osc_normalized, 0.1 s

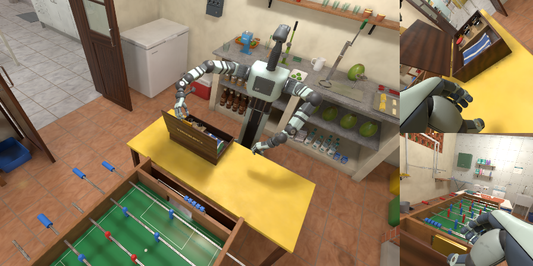R 725 -314 392, 20 65 -73, 98 -8 20, 36, tips 12 15 104, 18 64 106, 3 64 105, -10 64 102. L 541 158 167, 0 0 -100, -32 95 0, 30, tips 13 -18 104, 18 -61 105, 4 -61 105, -10 -61 102. Base. Camera 1608 190 1281, -64 -29 -71, -48 87 8

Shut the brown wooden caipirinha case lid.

[0.003, -0.006, -0.002, 0.003, 0.004, -0.008, 0.11, 0.000, 0.000, 0.000, 0.000, 0.000, 0.000, 0.000, 0.000, 0.000, 0.000, 0.000, 0.000, 0.000, 0.000, 0.000, 0.000, 0.000, 0.000, 0.25, 0.000, 0.000, 0.000, 0.000, 0.000, 0.000, 0.000, 0.000, 0.000, 0.000, 0.000, 0.000, 0.000, 0.000, 0.000]
